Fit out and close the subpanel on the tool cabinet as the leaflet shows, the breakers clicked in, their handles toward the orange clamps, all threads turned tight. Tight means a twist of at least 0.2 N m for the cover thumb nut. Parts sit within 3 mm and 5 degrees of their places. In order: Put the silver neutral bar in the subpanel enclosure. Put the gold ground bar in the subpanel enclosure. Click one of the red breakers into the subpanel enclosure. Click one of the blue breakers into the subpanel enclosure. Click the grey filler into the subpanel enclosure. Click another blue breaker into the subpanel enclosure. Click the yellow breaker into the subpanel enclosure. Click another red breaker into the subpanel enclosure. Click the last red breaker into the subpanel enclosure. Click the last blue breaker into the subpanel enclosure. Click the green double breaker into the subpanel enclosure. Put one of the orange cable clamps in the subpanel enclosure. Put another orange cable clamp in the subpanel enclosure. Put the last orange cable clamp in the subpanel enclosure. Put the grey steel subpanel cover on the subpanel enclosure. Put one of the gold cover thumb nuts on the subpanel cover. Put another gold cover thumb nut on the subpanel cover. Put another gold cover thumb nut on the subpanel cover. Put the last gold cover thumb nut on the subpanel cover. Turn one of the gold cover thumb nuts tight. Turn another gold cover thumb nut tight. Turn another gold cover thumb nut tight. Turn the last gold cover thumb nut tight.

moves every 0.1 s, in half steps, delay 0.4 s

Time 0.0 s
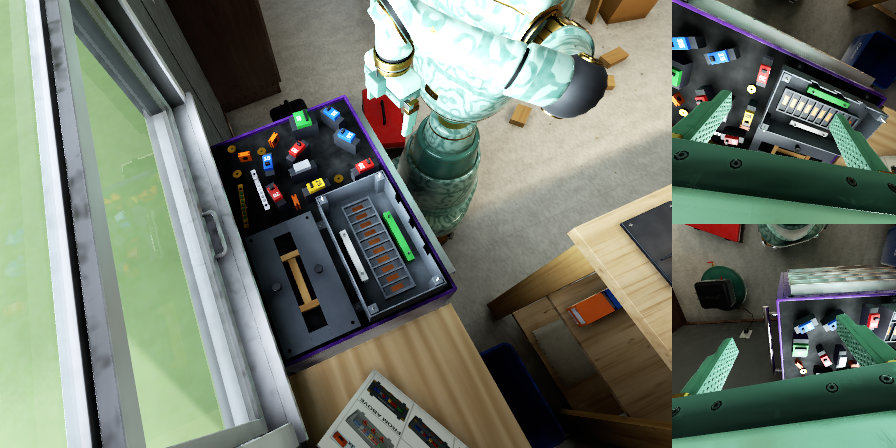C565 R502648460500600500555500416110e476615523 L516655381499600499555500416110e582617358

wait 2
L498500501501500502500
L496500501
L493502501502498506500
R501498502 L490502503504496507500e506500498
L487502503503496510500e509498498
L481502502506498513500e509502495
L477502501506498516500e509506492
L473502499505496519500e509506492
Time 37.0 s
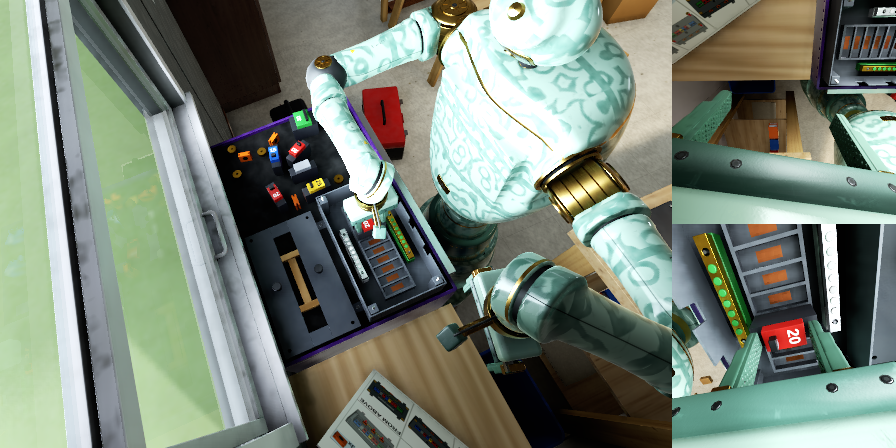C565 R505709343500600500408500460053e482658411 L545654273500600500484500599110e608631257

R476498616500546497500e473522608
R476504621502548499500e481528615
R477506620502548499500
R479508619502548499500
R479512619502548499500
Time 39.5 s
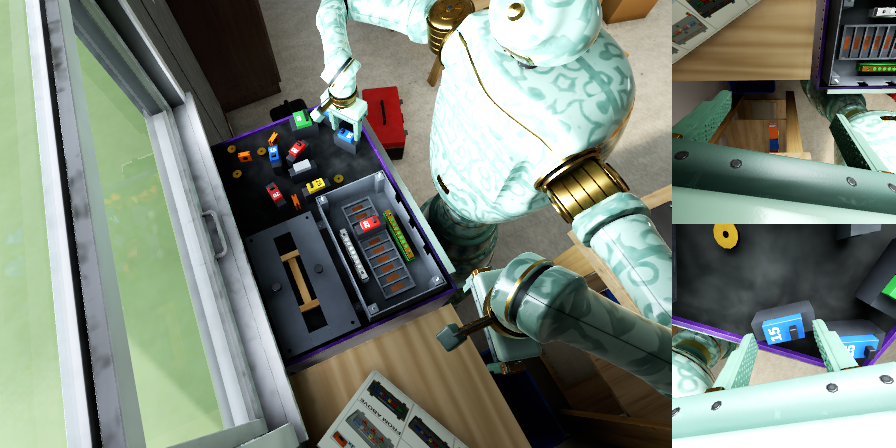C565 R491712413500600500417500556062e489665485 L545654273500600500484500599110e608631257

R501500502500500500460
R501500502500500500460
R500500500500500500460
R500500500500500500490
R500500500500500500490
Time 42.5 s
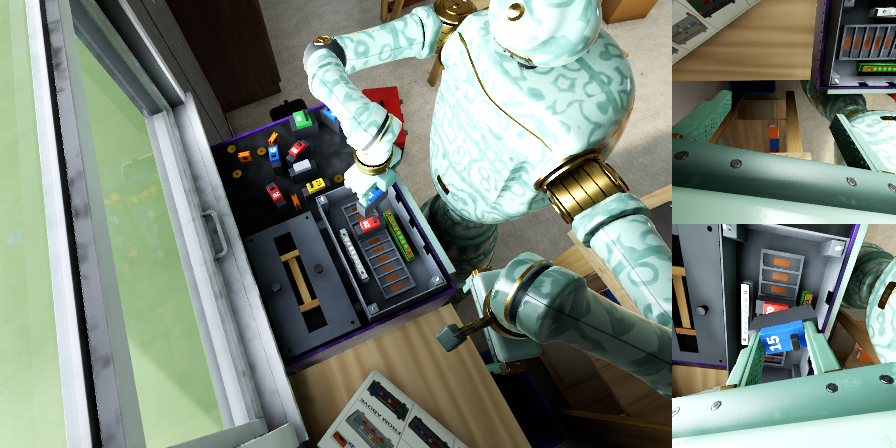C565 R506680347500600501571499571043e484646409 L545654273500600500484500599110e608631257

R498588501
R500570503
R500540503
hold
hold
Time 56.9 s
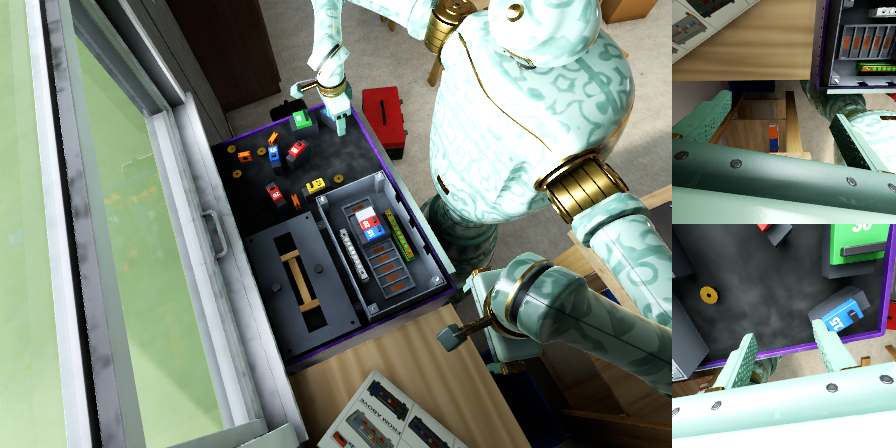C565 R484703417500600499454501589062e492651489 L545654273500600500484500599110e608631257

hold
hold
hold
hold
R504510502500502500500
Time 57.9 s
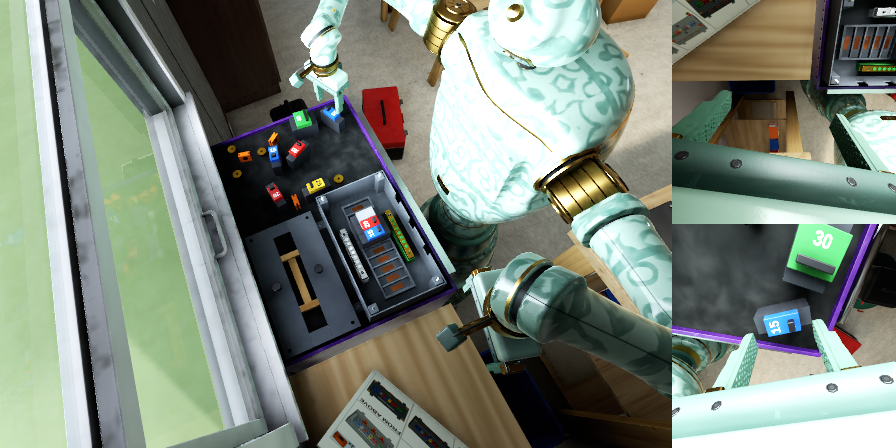C565 R480705433500600500426500567062e503652501 L545654273500600500484500599110e608631257

hold
R500502500
hold
R501500502500500500460
R501500502500500500460
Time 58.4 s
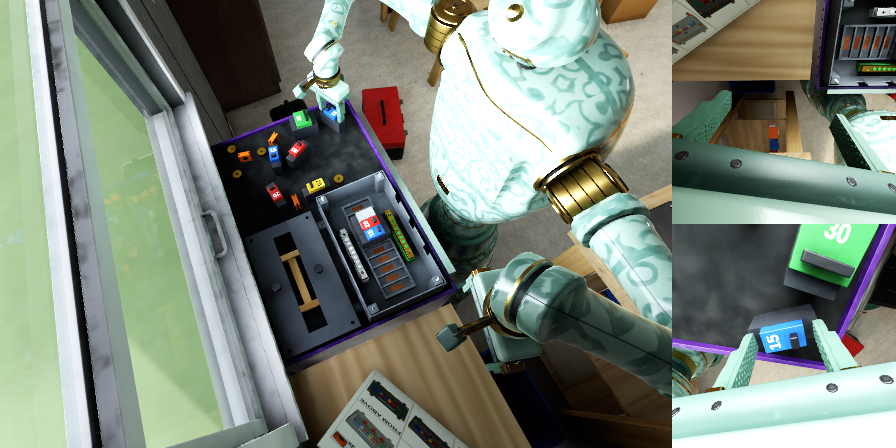C565 R481714433500600500426500567062e503655501 L545654273500600500484500599110e608631257

R500500500500500500460
R500500500500500500490
R500500500500500500490
R500500500500500500490
hold
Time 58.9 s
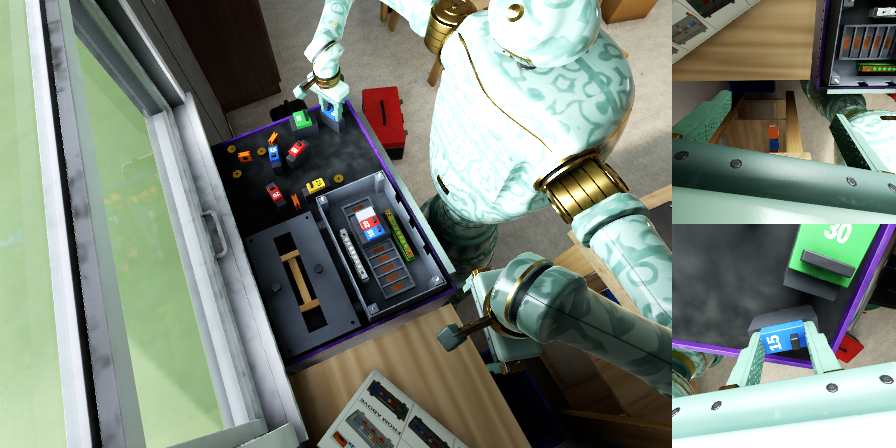C565 R481715433500600500426500567043e503655502 L545654273500600500484500599110e608631257

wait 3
R504468486500512500500
R509440467500526500500
R515436436500548500500
R521448410500566500500
R525454399499576498500e431480414
R524456397499578498500e437478404
R525456399499578498500
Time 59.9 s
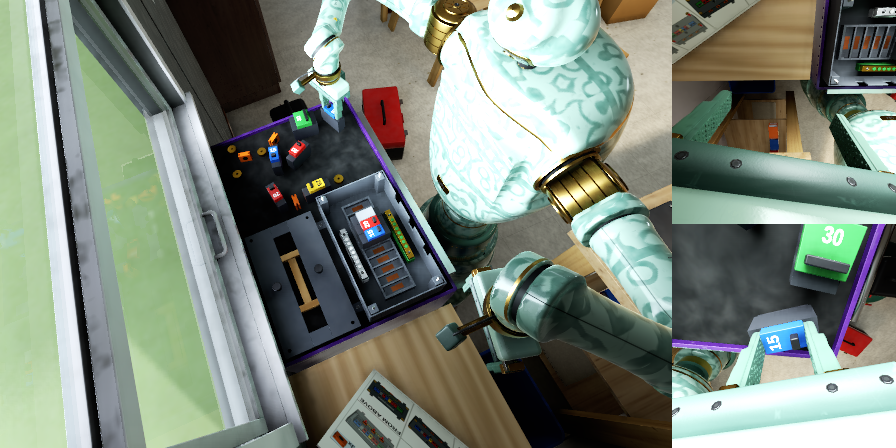C565 R482707428500600500436500577043e501654499 L545654273500600500484500599110e608631257

R525456399500578500500
R525456399500580500500
R524456397500580500500
R524458400497578500500
R524458400497578500500
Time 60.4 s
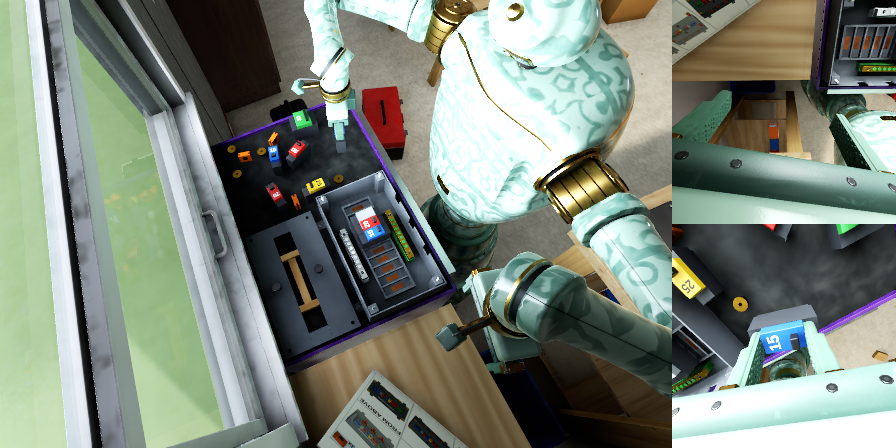C565 R488696404500600500493500600043e484648476 L545654273500600500484500599110e608631257

R524456400500578500500
R523464403500574500500
R521502418498562501500
R514546442498546501500
R505580472498526501500
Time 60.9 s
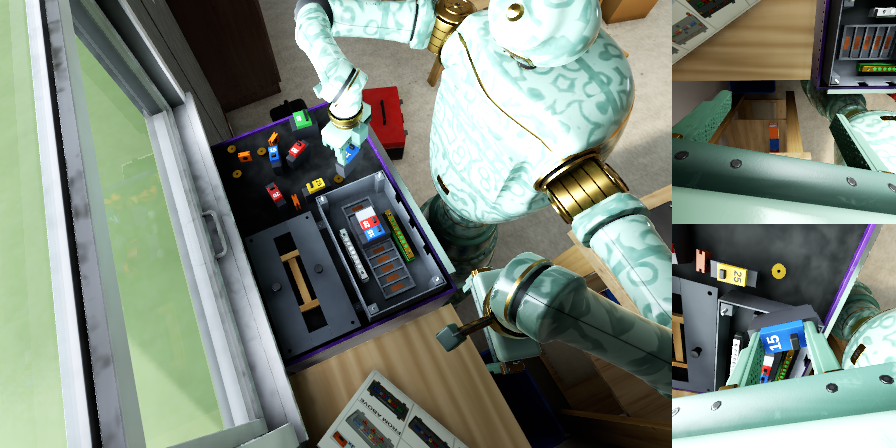C565 R494683374500600500567499574043e477645445 L545654273500600500484500599110e608631257

R499596493
R498592501
R500572503
R501540502
R501512502
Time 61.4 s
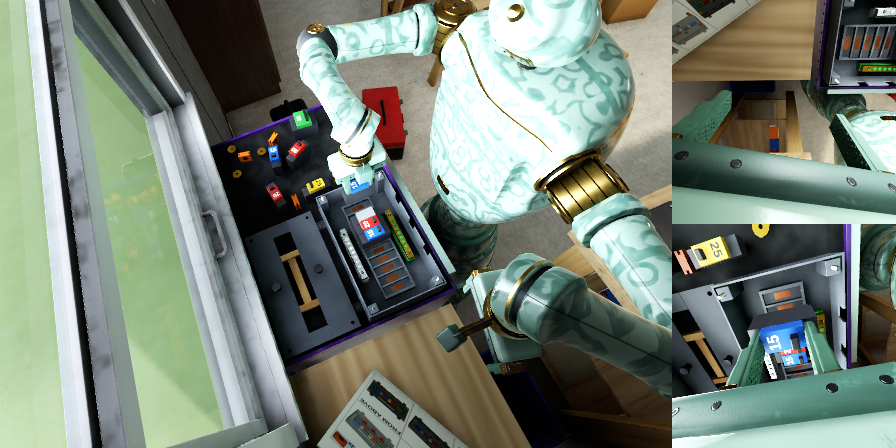C565 R498692358500600500592500539043e478650425 L545655273500600500484500599110e608631257

hold
hold
hold
hold
hold
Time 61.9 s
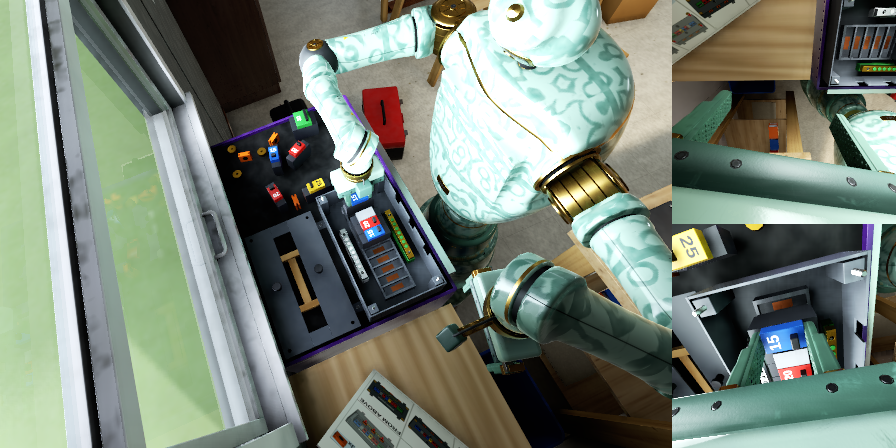C565 R498705358500600500592500539043e478660427 L545654273500600500484500599110e608631257

R498498501
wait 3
R505502493
R509504485
R510506484
R509506485
R505506491
R503506497
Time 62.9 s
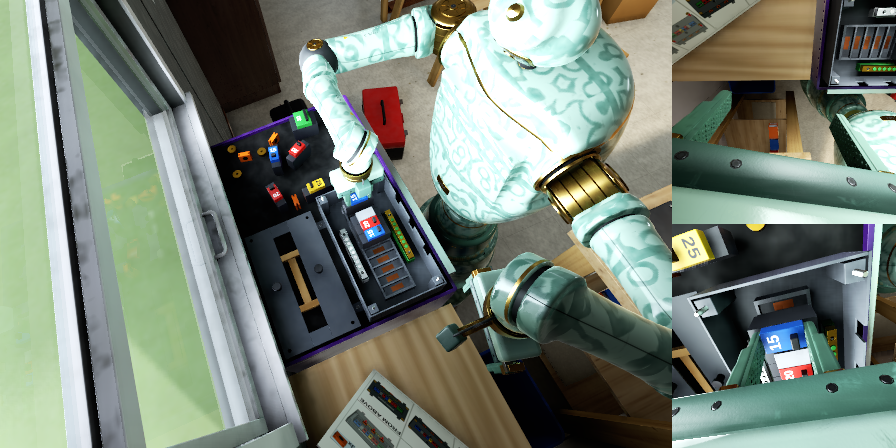C565 R498705358500600500592500539043e478660426 L545654273500600500484500599110e608631257

R501510502
R501512502
R500514500
R500514500
hold
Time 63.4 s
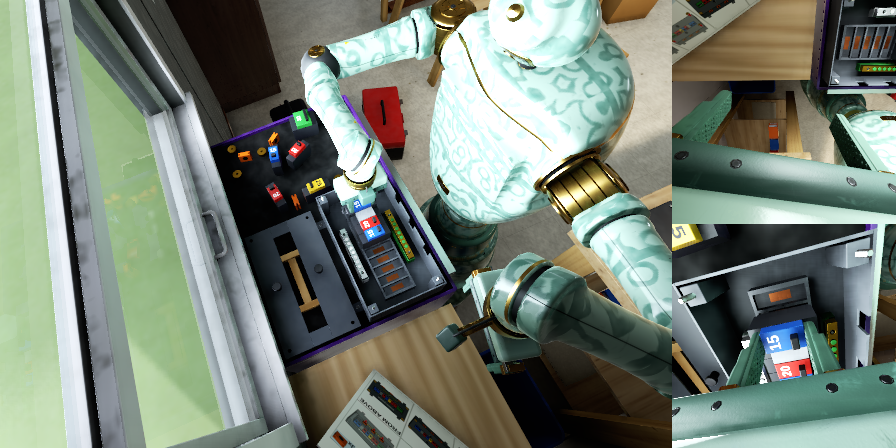C565 R500707355500600500592500539043e478661423 L545654273500600500484500599110e608631257

hold
R500508500
R500514500
R498520501
hold
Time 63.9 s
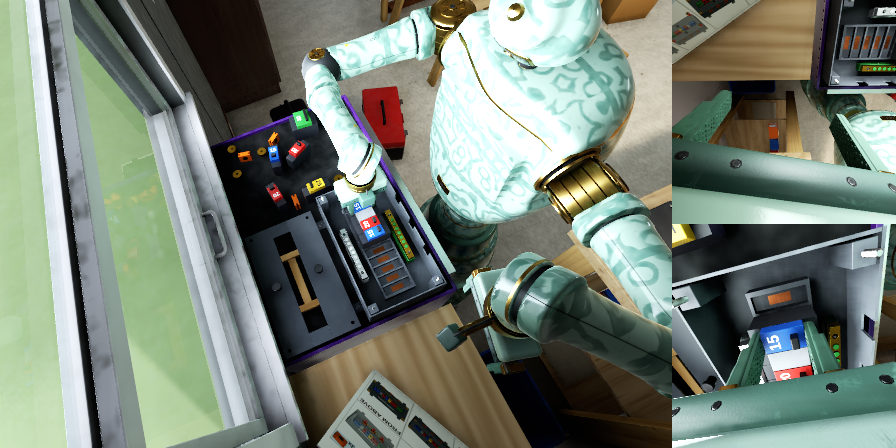C565 R500710355500600500592500539043e479663423 L545654273500600500484500599110e608631257

R498506501
R498494501
R498490501
hold
hold
hold
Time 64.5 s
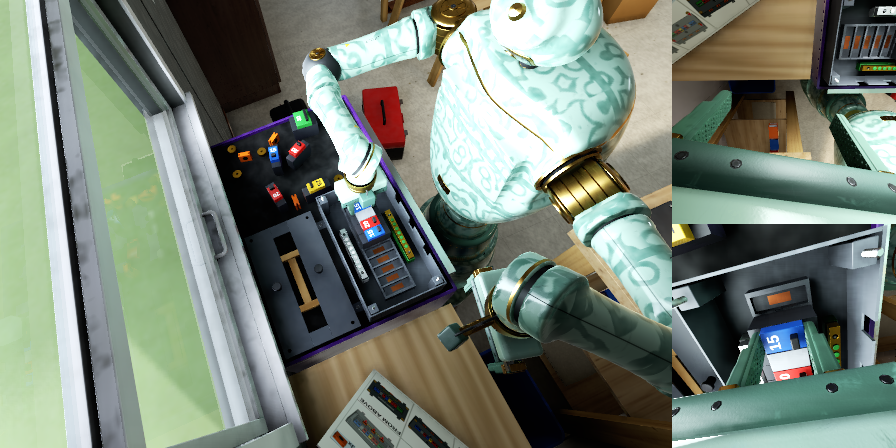C565 R500710355500600500592500539043e479664423 L546655273500600500484500599110e608631257

R498490501500500500510
hold
hold
hold
R503494500
R503468500
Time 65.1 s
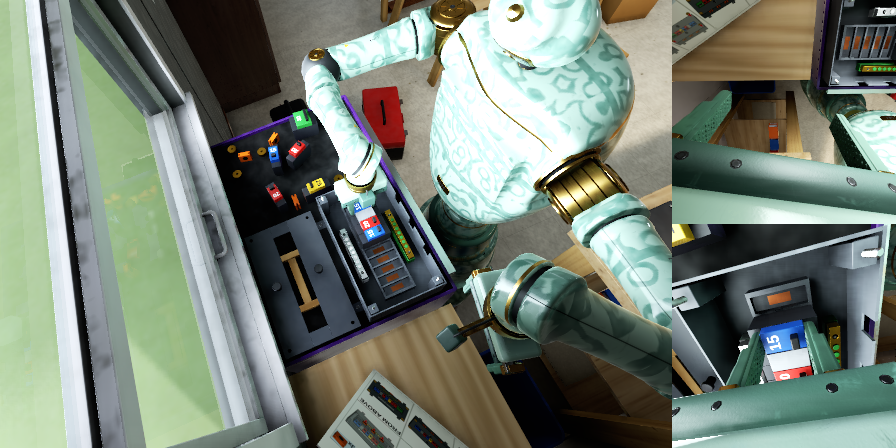C565 R500710355500600500592500539053e479663423 L545654273500600500484500599110e608631257

R495442504500500500509
R471444519500498500500
R445462537
R424486550500498500500
R415506554500498500500
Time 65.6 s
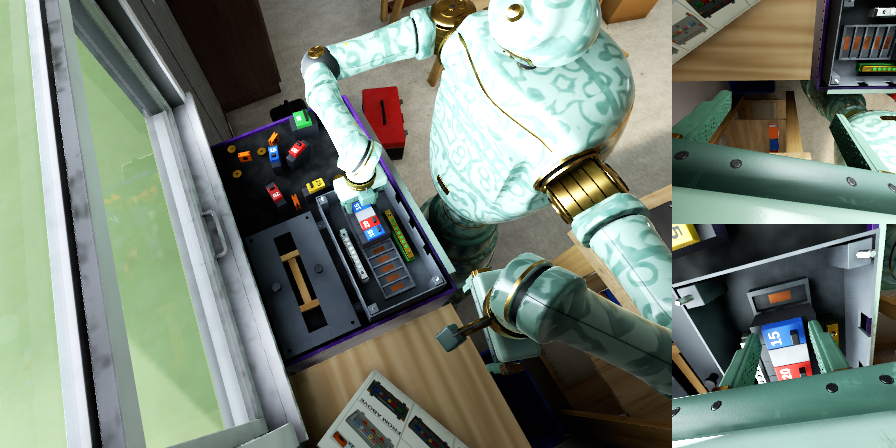C565 R500706355500600500592500539053e478661423 L545655273500600500484500599110e608631257

R421516552500498500500
R430520547500498500500
R441522538
R451520532e500516528
R471512519
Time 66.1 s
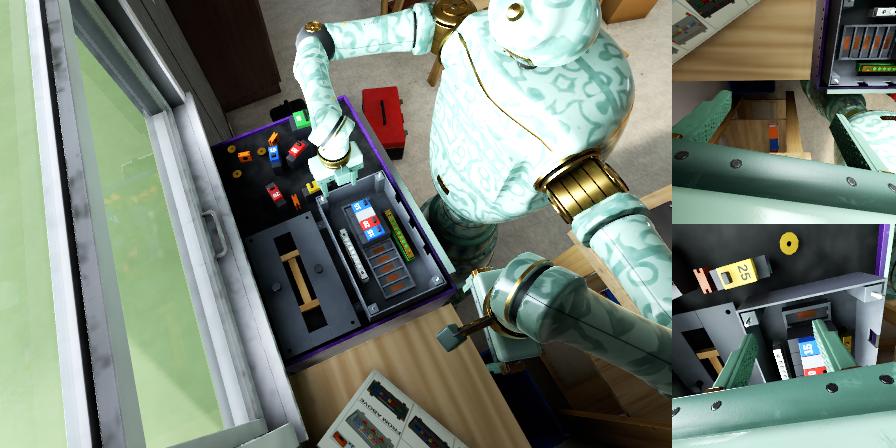C565 R485699364500600500591500541062e476654435 L545654273500600500484500599110e608631257

hold
hold
hold
hold
hold
